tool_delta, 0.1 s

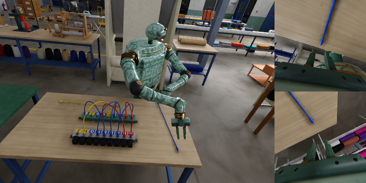R 347 729 601, 14 81 -58, 97 -23 -9, 28. L 281 796 1081, -6 83 55, -99 1 -13, 28. Base. Camera 870, 5 56 83, 100 -9 0

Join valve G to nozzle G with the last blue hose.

R531497532500490477500 L498500513501487501500 B500500500
